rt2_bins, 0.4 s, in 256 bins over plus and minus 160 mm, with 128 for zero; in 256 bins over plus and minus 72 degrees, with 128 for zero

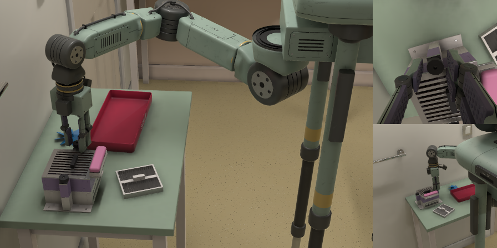R 714 73 839, 0 0 -100, -96 26 0, 32. Base. Camera 328 1284 1690, 8 -84 -54, -100 -9 0

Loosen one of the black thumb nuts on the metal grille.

0 128 127 128 129 128 39 187 128 128 128
